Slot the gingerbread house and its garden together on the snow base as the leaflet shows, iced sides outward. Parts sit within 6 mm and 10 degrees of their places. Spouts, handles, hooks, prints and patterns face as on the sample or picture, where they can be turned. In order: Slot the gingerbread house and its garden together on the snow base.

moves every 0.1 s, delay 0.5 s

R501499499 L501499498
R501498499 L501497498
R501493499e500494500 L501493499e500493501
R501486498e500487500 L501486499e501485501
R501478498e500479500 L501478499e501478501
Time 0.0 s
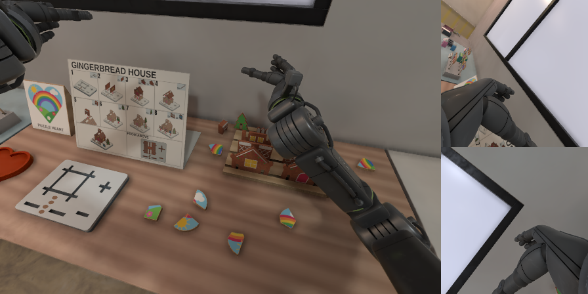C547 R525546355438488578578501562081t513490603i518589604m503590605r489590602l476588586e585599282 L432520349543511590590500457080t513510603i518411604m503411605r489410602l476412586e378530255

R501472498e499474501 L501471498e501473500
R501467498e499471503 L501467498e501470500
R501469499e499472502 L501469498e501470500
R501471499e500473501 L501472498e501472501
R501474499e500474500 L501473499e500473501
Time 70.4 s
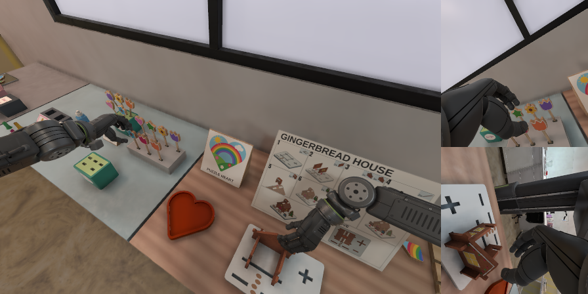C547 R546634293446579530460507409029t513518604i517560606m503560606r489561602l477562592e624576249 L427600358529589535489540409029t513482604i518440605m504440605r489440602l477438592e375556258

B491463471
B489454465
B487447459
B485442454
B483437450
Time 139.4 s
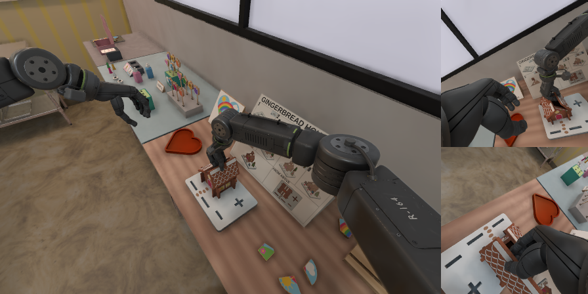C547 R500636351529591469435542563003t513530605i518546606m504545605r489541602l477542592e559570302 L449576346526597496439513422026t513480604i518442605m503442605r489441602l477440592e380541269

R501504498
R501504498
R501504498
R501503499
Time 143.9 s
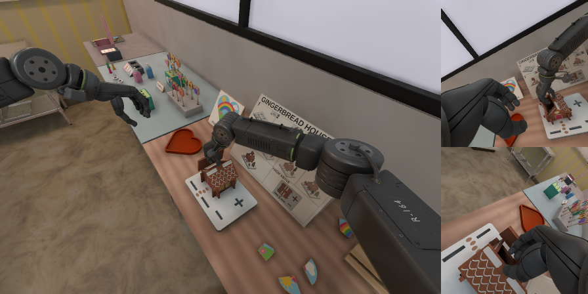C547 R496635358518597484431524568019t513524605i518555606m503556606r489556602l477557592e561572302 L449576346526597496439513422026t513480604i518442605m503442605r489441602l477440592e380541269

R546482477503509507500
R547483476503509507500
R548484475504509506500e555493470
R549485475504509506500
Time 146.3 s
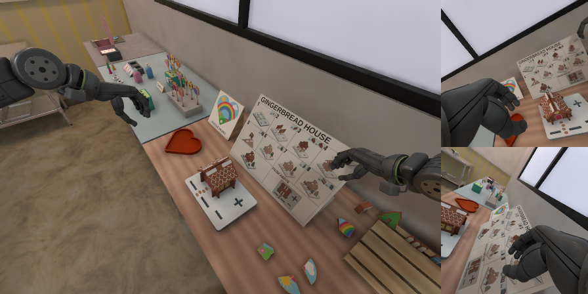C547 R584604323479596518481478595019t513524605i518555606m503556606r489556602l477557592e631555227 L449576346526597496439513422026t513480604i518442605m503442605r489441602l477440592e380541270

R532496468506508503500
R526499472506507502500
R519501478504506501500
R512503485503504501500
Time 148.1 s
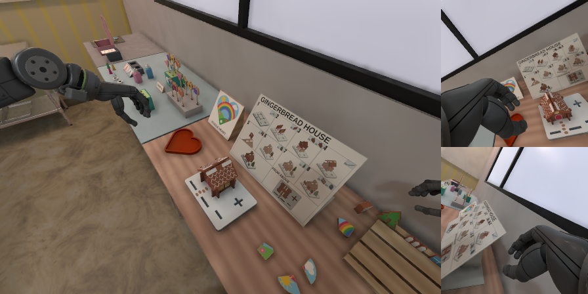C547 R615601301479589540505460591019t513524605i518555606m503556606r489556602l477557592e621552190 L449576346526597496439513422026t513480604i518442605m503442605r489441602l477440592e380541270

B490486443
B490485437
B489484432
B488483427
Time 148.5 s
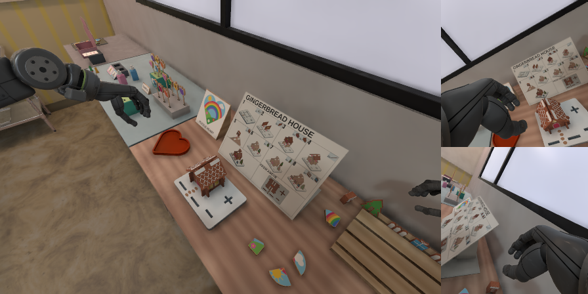C547 R615601301479589540505460591019t513524605i518555606m503556606r489556602l477557592e621552190 L449576346526597496439513422026t513480604i518442605m503442605r489441602l477440592e380541270

B487481423
B486480420
B486480417
B485480415
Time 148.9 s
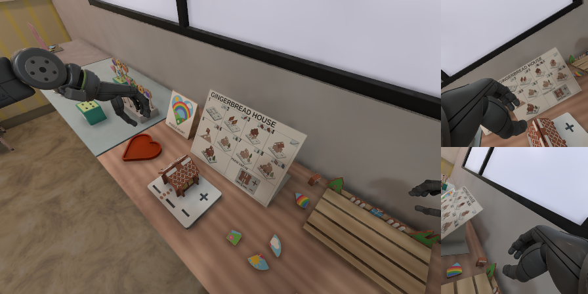C547 R615601301479589540505460591019t513524605i518555606m503556606r489556602l477557592e621552190 L449576346526597495439513422026t513480604i518442605m503442605r489441602l477440592e380541270

B485479414
B485479414
B486479415
B486480416
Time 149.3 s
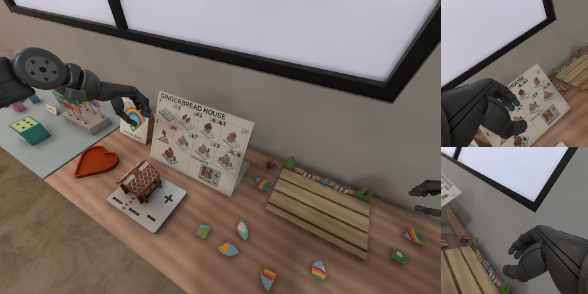C547 R615601301479589540505460591019t513524605i518555606m503556606r489556602l477557592e621552190 L449576346525597495439513422026t513480604i518442605m503442605r489441602l477440592e380541270

B486480418
B486481421
B487482425
B488483429
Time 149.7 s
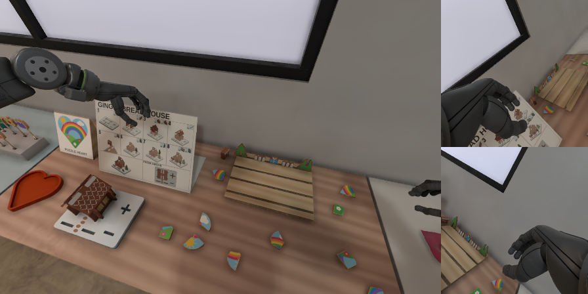C547 R615601301479589540505460591019t513524605i518555606m503556606r489556602l477557592e621552190 L449576346525597495439513422026t513480604i518442605m503442605r489441602l477440592e380541270

B489484434
B490485440
B491487446
B493489453
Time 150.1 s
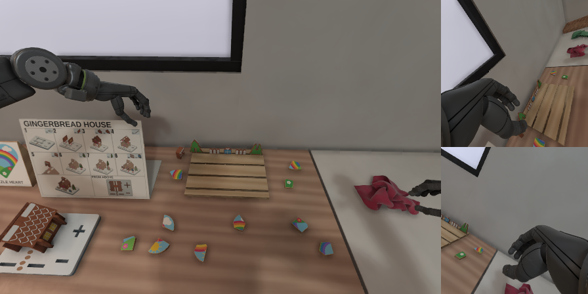C547 R615601301479589540505460591019t513524605i518555606m503556606r489556602l477557592e620552190 L449576346525597495439512422026t513480604i518442605m503442605r489441602l477440592e380541270

B494490460
B495492468
B496494476
B498496484
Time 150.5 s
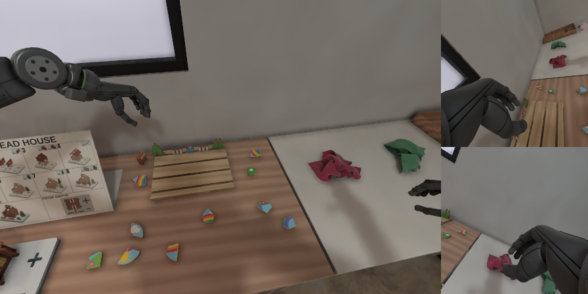C547 R615601301479589540506460591019t513524605i518555606m503556606r489556602l477557592e620552191 L449576346525597496439512422026t513480604i518442605m503442605r489441602l477440592e380541270

B499498492
hold
hold
hold
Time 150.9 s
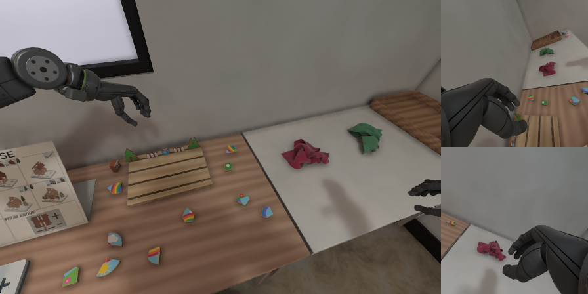C547 R615601301479589540506460591019t513524605i518555606m503556606r489556602l477557592e620552191 L449576347525597496439512422026t513480604i518442605m503442605r489441602l477440592e380541270

hold
hold
Lt500501501i500498500m500498500r500499500l500498499
L498499499500499500500t500507501i500493500m500493500r500493500l500493499
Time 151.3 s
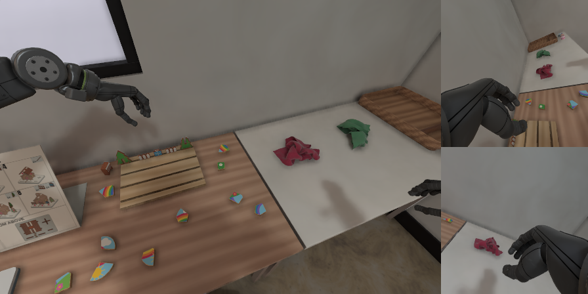C547 R615601301479589540505460591019t513524605i518555606m503556606r489556602l477557592e620552191 L449576347525597496439512422026t513480604i518442605m503442605r489441602l477440592e380541270

L494501500500497500500t500512500i500488500m500488500r500489500l500487500
L490503501500494499500i500490500m500490500r500490500
L485509501499491499500
L481514502499488499500
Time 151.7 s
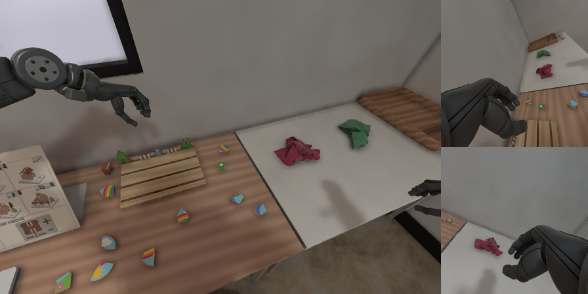C547 R615601301479589540505460591019t513524605i518555606m503556606r489556602l477557592e621552190 L449576346525597496439513422026t513480604i518442605m503442605r489441602l477440592e380541270

L478519502499486499500
L476522503499484498500
L475524503498483498500
L475525504499482498500
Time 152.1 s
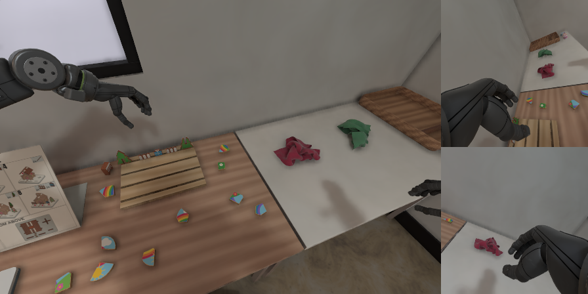C547 R615601301479589540505460591019t513524605i518555606m503556606r489556602l477557592e621552190 L447576347526597496441513420046t513490605i518431606m503431605r489431602l476427592e379542269

L474527504499481498500
L474528503499481498500
L474528503499481498500
L474528503499481498500
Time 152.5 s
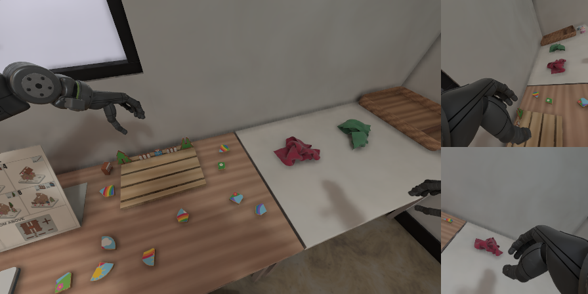C547 R615601301479589540505460591019t513524605i518555606m503556606r489556602l477557592e621552191 L441582348528596499454512412050t513492604i518429605m503429605r489429602l476426592e377545265

L474528503500481497500
L475528503500481497500
L476527503500482498500
L477526503500482498500
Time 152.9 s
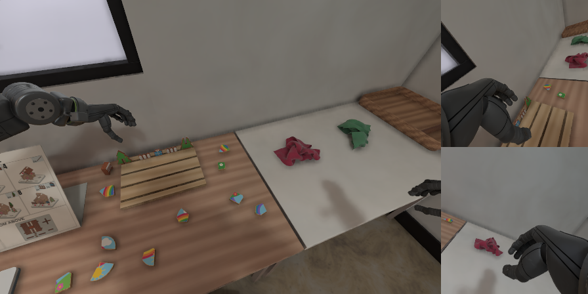C547 R615601301479589540505460591019t513524605i518555606m503556606r489556602l477557592e621552191 L432591350530595504475512404050t513492604i518429605m503429605r489429602l476426592e376549261

L477525503500483498500
L478525502500483498500
L479524502500484498500
L480523502501484498500
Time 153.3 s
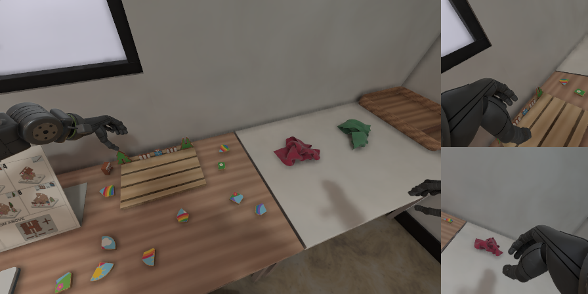C547 R615601301479589540505460591019t513524605i518555606m503556606r489556602l477557592e621552191 L423601352532594510498511401050t513492604i518429605m503429605r489429602l476426592e374552258

L480522503501485498500
L481522502501485498500
L481522502500485498500
L481522502501485498500
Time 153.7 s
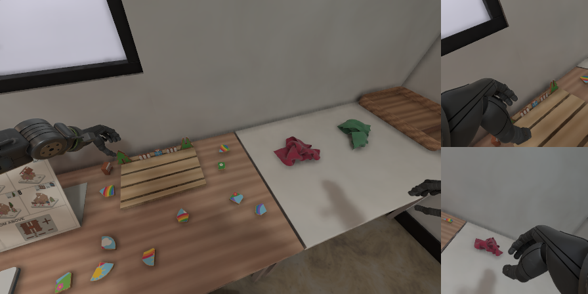C547 R615601301479589540505460591019t513524605i518555606m503556606r489556602l477557592e621552191 L415610353532593516519510402050t513492604i518429605m503429605r489429602l476426592e374554257

L481523503501485498500
L480524503501484499500
L480525503501483498500
L478525503501483498500
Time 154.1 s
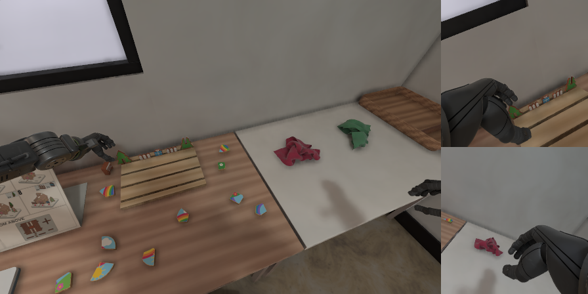C547 R615601301479589540505460591019t513524605i518555606m503556606r489556602l477557592e621552191 L409618355531592522536510407050t513492604i518429605m503429605r489429602l476426592e375555258

L478527503502482498500
L477528503502481498500
L477529504502481498500
L476528504502481498500
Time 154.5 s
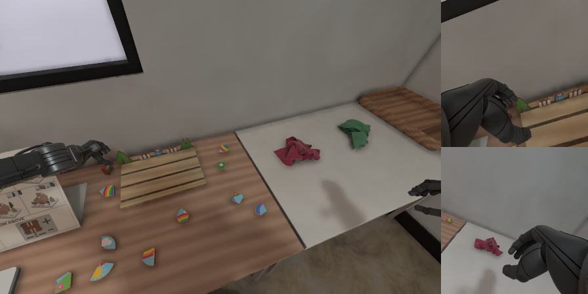C547 R615601301479589540505460591019t513524605i518555606m503556606r489556602l477557592e621552191 L402627356529592528552510415050t513492604i518429605m503429605r489429602l476426592e376556261

L477529504502481499500
L478529504502481499500
L479528504502481499500
L479528504502481499500
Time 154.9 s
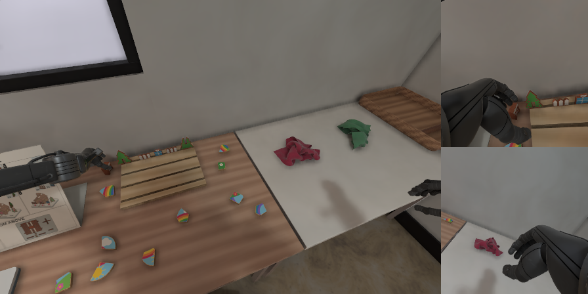C547 R615601301479589540505460591019t513524605i518555606m503556606r489556602l477557592e621552191 L394636358524590535569509428050t513492604i518429605m503429605r489429602l476426592e377559266

L479527504502482499500
L480526505502483499500
L482525505502484500500
L485523506502485500500
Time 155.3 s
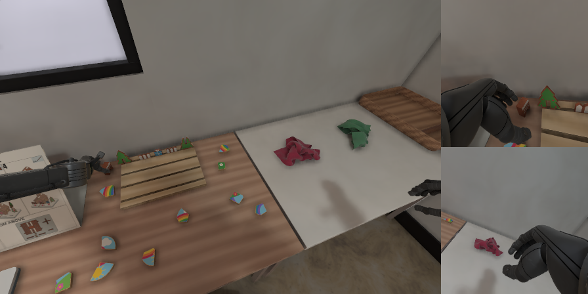C547 R615601301479589540505460591019t513524605i518555606m503556606r489556602l477557592e621552191 L386646360517589542584509446050t513492604i518429605m503429605r489429602l476426592e381563272

L489518507502488500500
L492513507501491500500
L495508506
L498504505500497500500
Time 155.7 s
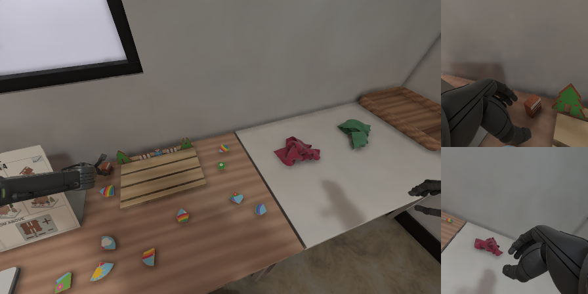C547 R615601301479589540505460591019t513524605i518555606m503556606r489556602l477557592e621552190 L378656362509588547593509465050t513492604i518429605m503429605r489429602l476426592e386569279

hold
L500500501
hold
hold
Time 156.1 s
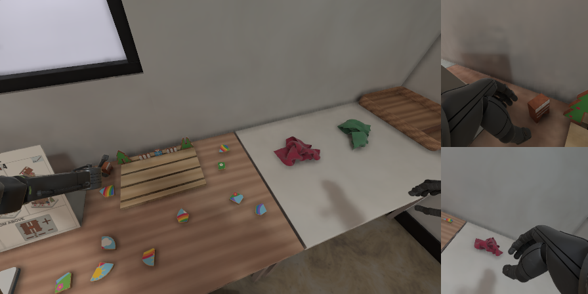C547 R615601301479589540505460591019t513524605i518555606m503556606r489556602l477557592e621552190 L374663365502587550598509480050t513492604i518429605m503429605r489429602l476426592e391576284

hold
L500500502501499500500t500494500i500505500m500505500r500505500l500504500
L501500506501498500500
L501502514501497500500i500505500m500505500r500505500l500504500
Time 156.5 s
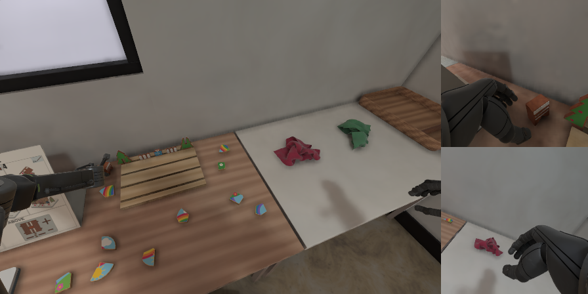C547 R615601301479589540505460591019t513524605i518555606m503556606r489556602l477557592e621552190 L373664366501587550598509482050t513492604i518429605m503429605r489429602l476426592e393577286

L501503521500497500500t500496500i500505500m500505500r500505500l500504500
L501504524t500496500i500505500m500505500r500505500
L501504523t500496500i500505500m500505500r500506500l500503500
L500503517t500496500i500506500m500505500r500506500l500503500
L500501510t500496500i500506500m500505500r500506500l500504500
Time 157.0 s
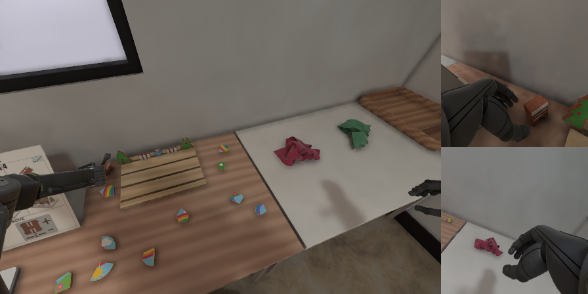C547 R615601301479589540505460591019t513524605i518555606m503556606r489556602l477557592e621552190 L373664368501586550598509484041t513487604i518433605m503433605r489433602l477430592e394578286

L500500504t500496500i500506500m500505500r500506500
Lt500496500i500506500m500505500r500506500l500504500
Lt500496500i500506500m500505500r500506500l500504500
Lt500501500i500501500m500506500r500506500l500504500
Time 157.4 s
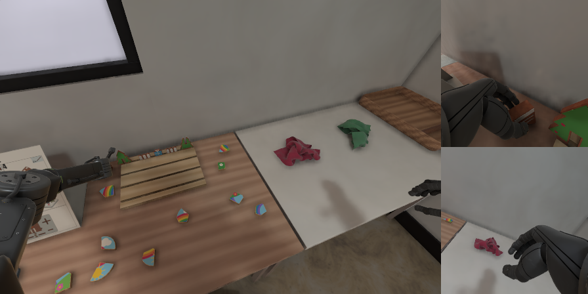C547 R615601301479589540505460591019t513524605i518555606m503556606r489556602l477557592e621552190 L373666376500587550599508486031t513483604i518439606m503439605r489440602l477434592e402583291

Li500500499m500506500r500506500l500505500
Lt500496499i500505499m500501499l500507500
Lt500489498i500507499m500500499l500510500
Lt500483496i499509498m500500499
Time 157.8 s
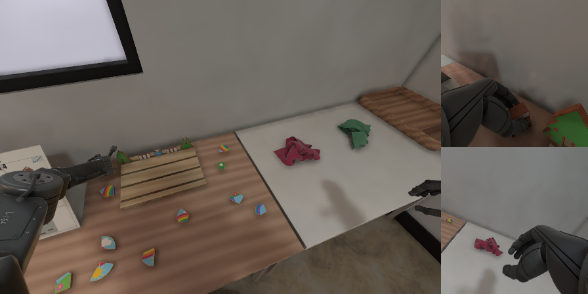C547 R615601301479589540505460591019t513524605i518555606m503556606r489556602l477557592e621552190 L373666378500587550599509486021t513480605i518446606m503446605r489447603l477439592e406585294

L500498499t500482495m500503498
L499494499t500484496i499509497
L499486499m500503499r501503499
L500476499
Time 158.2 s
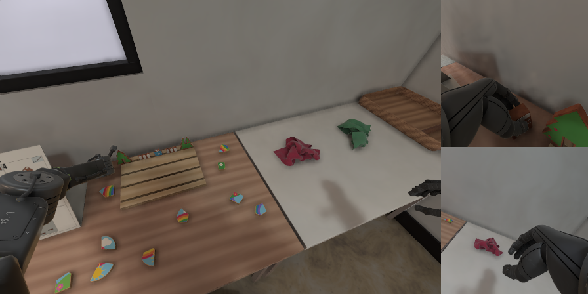C547 R615601301479589540505460591019t513524605i518555606m503556606r489556602l477557592e621552190 L373666378499587550599509486020t513481605i518448606m503449605r489453603l476446592e406585294

L500461499
L500448499e471462490
L499438499
L500434498
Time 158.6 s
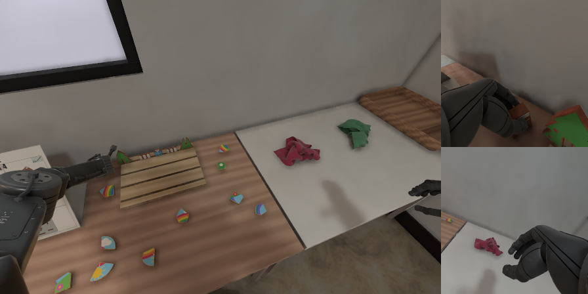C547 R615601301479589540505460591019t513524605i518555606m503556606r489556602l477557592e621552190 L373665378499587550599509486018t513479604i517448606m503449605r489452603l476452592e406585293

L500432498
L500431499
L500430499e483471485
L499430499e486473486
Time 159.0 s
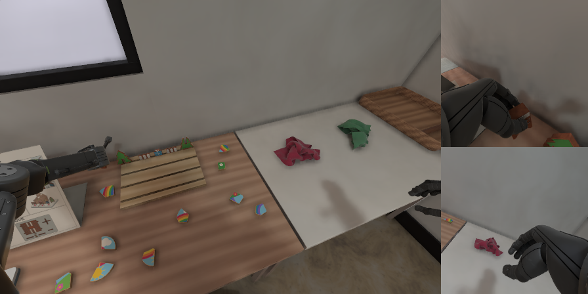C547 R615601301479589540505460591019t513524605i518555606m503556606r489556602l477557592e621552190 L374652378499587550599509486018t513480605i517448606m503449605r489452603l476452592e398576291

L500431499t499485496e489475488
L500431499e491479487
L500433499e494480490
L500437499e496482493
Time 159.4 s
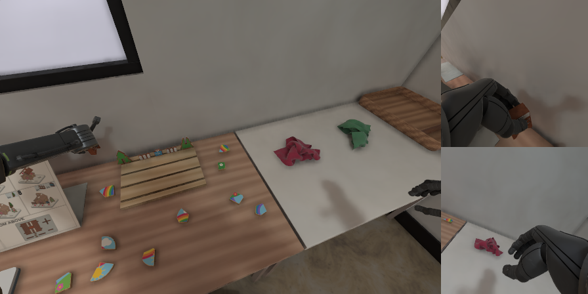C547 R615601301479589540505460591019t513524605i518555606m503556606r489556602l477557592e621552190 L374629378499587550599509486018t513480605i517448606m503449605r489452603l476452592e389564285

L500449499
L500463499
L500479499
hold
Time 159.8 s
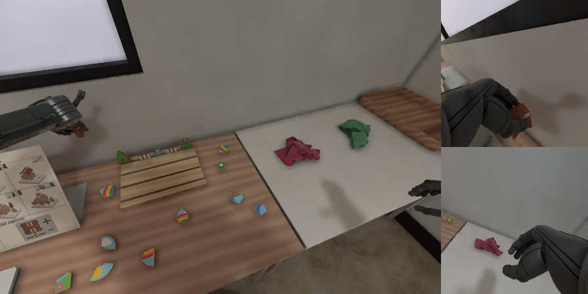C547 R615601301479589540505460591019t513524605i518555606m503556606r489556602l477557592e621552190 L374605378499587550599509486018t513480604i517448606m503449605r489452603l476452592e384555280

hold
hold
hold
B501501504
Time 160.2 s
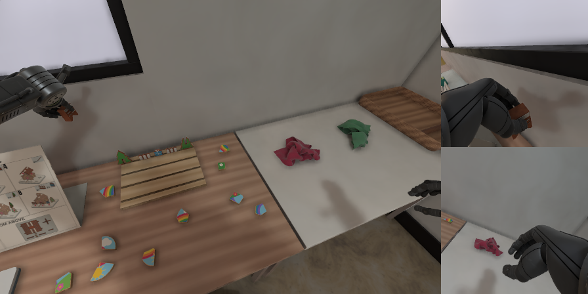C547 R615601301479589540505460591019t513524605i518555606m503556606r489556602l477557592e621552190 L374589378499587550599509486018t513480604i517448606m503449605r489452603l476452592e383550278

B502504511
B503507520
Lt499485496m500502499r500504498 B504510528
B506513536
B507516543
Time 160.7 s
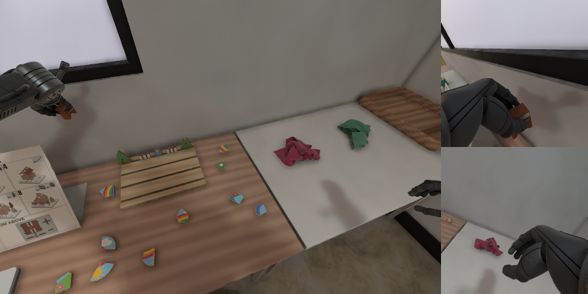C547 R615601301479589540505460591019t513524605i518555606m503556606r489556602l477557592e621552190 L374588378499587550599509486018t513480604i517448606m503449605r489452603l476452592e383549277

B508518550
B509520556
B510522563
B510524568
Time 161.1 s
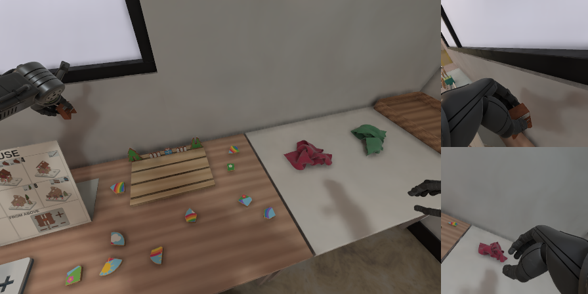C547 R615601301479589540506460591019t513524605i518555606m503556606r489556602l477557592e620552189 L373588378499587550599509486018t513480604i517448606m503449605r489452603l476452592e384549279

B511526573
B512528577
B512529581
B512530583
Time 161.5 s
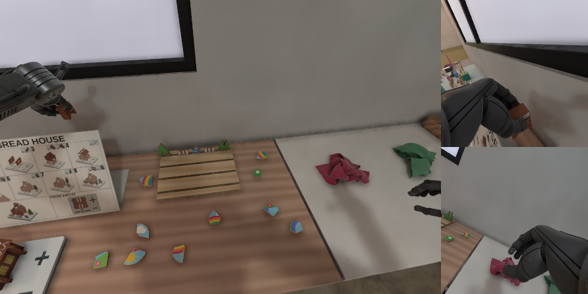C547 R615601301479589540505460591019t513524605i518555606m503556606r489556602l477557592e621552187 L373588378499587550599509486018t513480604i517448606m503449605r489452603l476452592e385549279

B512531585
Lt498485497i500510497 B513531586
B512531587
B512531586
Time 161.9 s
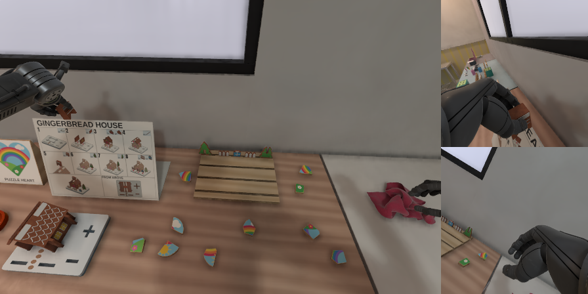C547 R615601301479589540505460591019t513524605i518555606m503556606r489556602l477557592e621552186 L373588378499587550599509486018t513480604i517448606m503449605r489452603l476452592e386549280

B512531584
B512529582
B512528579
B511527575
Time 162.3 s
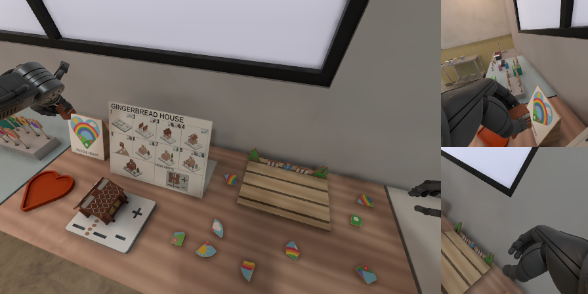C547 R615601300479589540505460591019t513524605i518555606m503556606r489556602l477557592e621552185 L374588377499587550599509486018t512480605i517448606m503449605r489452603l476452592e386549280

B511526570
B510523566
B509521560
B508519554
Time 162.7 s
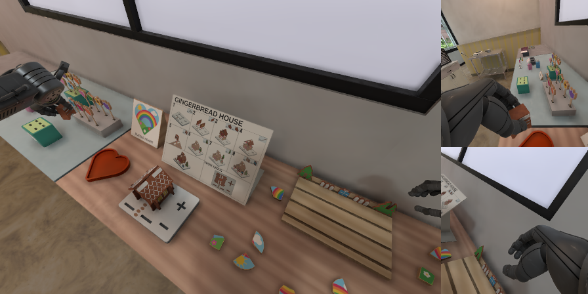C547 R615601300479589540505460591019t513524605i518555606m503556606r489556602l477557592e621552185 L374588377500587550599509486018t512480605i518449606m503449605r489452603l476452592e386549279

Lt500484496i500508497m501501500 B508517546
B507514539
B505511531
B503508524
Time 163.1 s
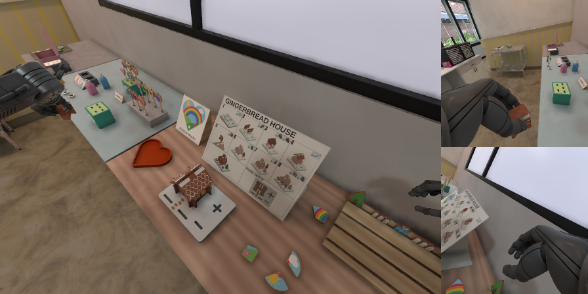C547 R615601300479589540505460591019t513524605i518555606m503556606r489556602l477557592e622552186 L374588377500587550599509486018t512480605i518449606m503449605r489452603l476452592e386549279

B502505516
B502503508
hold
hold
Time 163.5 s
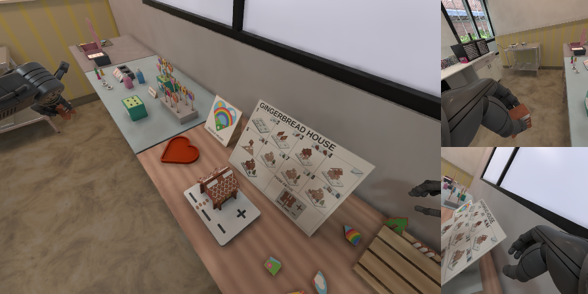C547 R615601301479589540505460591019t513524605i518555606m503556606r489556602l477557592e622552188 L374588378500587550599509486019t512480605i518449606m504449605r489452603l476452592e385549278

Lt501484496
L500499499
hold
hold
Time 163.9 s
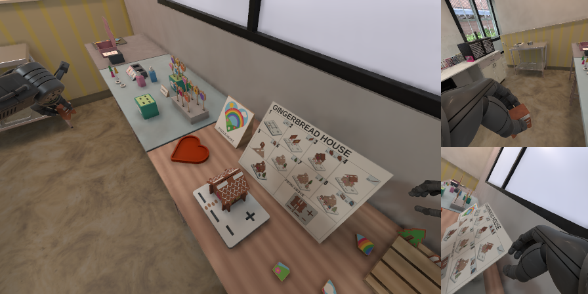C547 R615601301479589540505460591019t513524605i518555606m503556606r489556602l477557592e621552190 L374588378500587550599509486019t512480605i518449606m504449605r489452603l476452592e383549277

hold
hold
L501498499
L503497498500501500500
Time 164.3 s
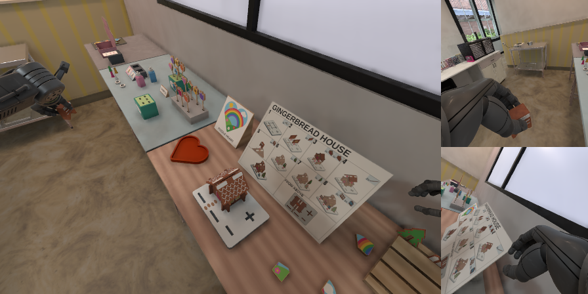C547 R615601301479589540505460591019t513524605i518555606m503556606r489556602l477557592e621552190 L374588378499587550599509486019t512480605i518448606m504449605r489452603l476452592e383549277

L507496497500504500500
L512496495500507500500
L519498493500511500500
L526500492500514500500
L531503491500517500500
